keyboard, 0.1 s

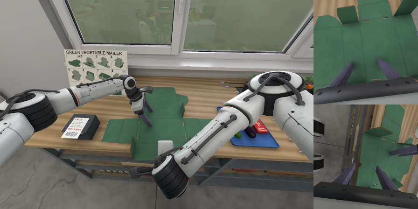R 27 500 196, 0 86 51, -1 -51 86, 80. L -39 522 417, 35 94 0, 1 0 -100, 94. Base. Head 0 45. Camera 540, 0 71 71, 100 0 0

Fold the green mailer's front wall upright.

L> x1
